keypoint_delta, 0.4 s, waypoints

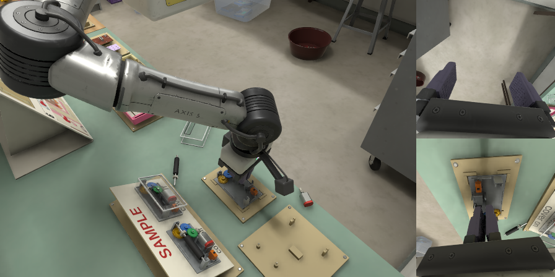R 49 517 395, -10 99 11, -70 0 -71, 6. L 598 317 671, 0 100 0, -79 0 -62, 94. Camera 571, -2 72 69, 100 3 0

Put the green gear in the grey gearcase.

R498514500497501496505501504 L499501500
